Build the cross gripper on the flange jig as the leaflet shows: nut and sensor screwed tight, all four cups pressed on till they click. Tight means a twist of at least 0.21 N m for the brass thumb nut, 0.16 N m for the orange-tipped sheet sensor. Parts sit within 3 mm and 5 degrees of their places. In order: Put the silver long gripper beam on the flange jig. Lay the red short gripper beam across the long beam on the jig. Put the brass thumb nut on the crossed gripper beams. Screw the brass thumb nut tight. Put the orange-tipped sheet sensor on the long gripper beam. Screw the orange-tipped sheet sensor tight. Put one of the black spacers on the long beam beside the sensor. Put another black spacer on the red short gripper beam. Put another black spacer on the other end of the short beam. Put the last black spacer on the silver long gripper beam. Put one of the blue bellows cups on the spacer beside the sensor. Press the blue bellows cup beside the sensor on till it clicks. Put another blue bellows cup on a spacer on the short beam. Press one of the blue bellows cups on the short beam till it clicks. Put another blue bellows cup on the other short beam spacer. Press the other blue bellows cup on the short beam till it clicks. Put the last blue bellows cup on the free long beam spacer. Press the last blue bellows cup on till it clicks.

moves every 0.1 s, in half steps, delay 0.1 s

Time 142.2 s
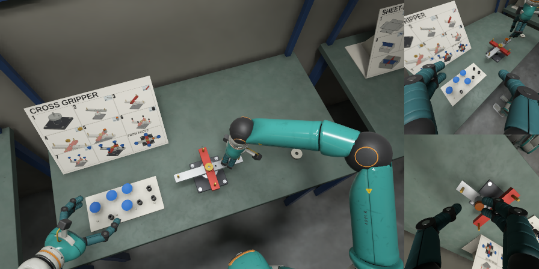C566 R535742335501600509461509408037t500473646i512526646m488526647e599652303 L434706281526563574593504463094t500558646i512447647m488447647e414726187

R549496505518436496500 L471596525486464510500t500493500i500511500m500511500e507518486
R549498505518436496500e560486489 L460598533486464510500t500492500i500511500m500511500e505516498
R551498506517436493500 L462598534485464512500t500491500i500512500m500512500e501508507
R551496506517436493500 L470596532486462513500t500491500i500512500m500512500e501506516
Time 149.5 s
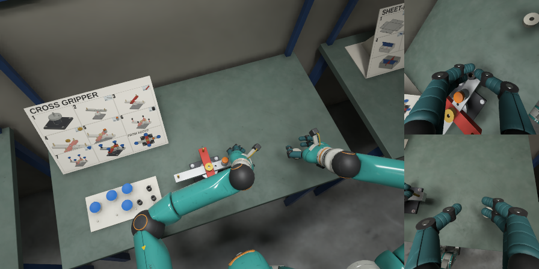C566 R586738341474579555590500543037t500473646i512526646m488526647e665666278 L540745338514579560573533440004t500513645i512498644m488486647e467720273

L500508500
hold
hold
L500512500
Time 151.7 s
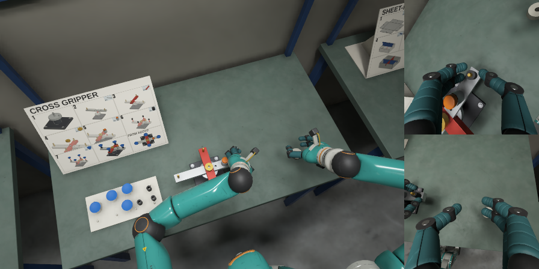C566 R586738342474579555590500543037t500473646i512526646m488526647e665666278 L540753338514579560573533440023t500521645i512482646m488479647e467725272

Li500498500
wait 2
L500478500t500504500i500497500m500497500
L496456500i500497500
L479450493500496500500
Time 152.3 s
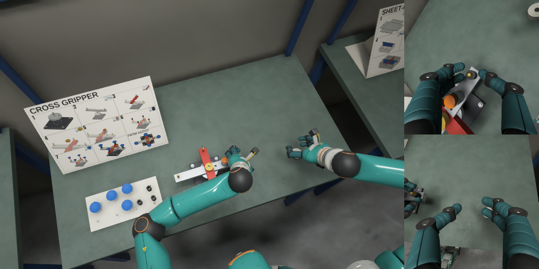C566 R586738342474579555590500543037t500473646i512526646m488526647e665666278 L540751338514579560573532440025t500522645i512479646m488479647e467724272

L457460482499490497500
L432476471499484497500
L414494462499480497500e438514468
L406504460499480497500e433520460
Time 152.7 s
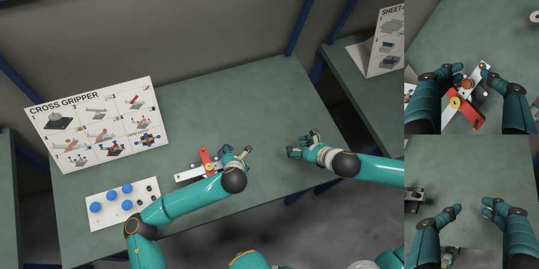C566 R586738342474579555590500543037t500473646i512526646m488526647e665666278 L531742334510579560578532445031t500525645i512477646m488476647e460720271

L405506462498480499500e433516456
L407508463498480499500e436512453
L408506461501478498500e437510447
L408508461499478497500e439508443
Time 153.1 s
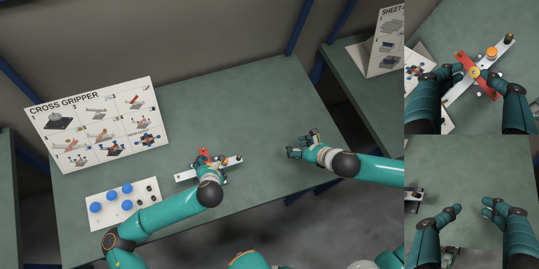C566 R586738342474579556590500543037t500473646i512526646m488526647e665666278 L510743326503579561586530458031t500525645i512477646m488476647e445724261

L407506463499480497500e440504442
L407508463498480499500e442502438
L408512465498478499500e448502435
L409522471501478498500e453504430
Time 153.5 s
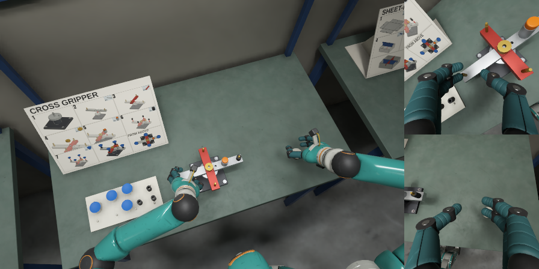C566 R586738341474579555590500543037t500473646i512526646m488526647e665666278 L489745317495579561592528472031t500525645i512477646m488476647e431726247

L415538473499478497500e460510430
L426552468498480499500
L440556464500482500500
L455552470500484500500
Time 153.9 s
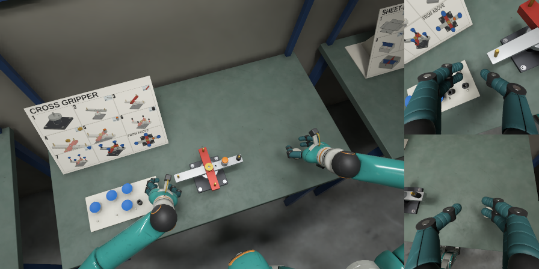C566 R586738342474579556590500543037t500473646i512526646m488526647e665666278 L470752310486579559596526487031t500525645i512477646m488476647e422727232

L470534484501490498500
L485518494
L494508499500498500500
hold
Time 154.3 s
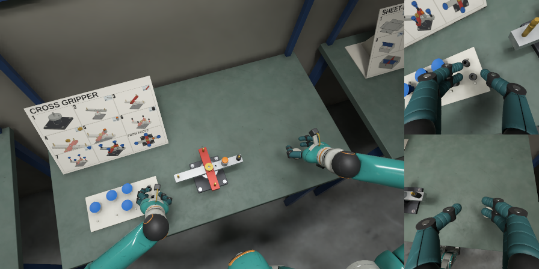C566 R586738342474579555590500543037t500473646i512526646m488526647e665666278 L463761306482579558597525495031t500525645i512477646m488476647e419730223

hold
hold
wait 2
L496518498t500496500i500505500m500505500
L492536498
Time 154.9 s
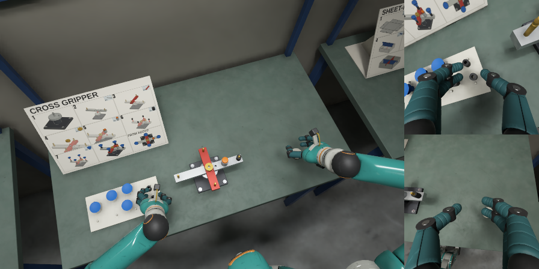C566 R586738342474579555590500543037t500473646i512526646m488526647e665666278 L462762306482579558597525495030t500524645i512477646m488477647e419730222

L495540497t500496500m500505500
L498532499t500496500i500505500m500506500
L500522500t500496500i500505500m500506500
L502510501t500496500m500506500
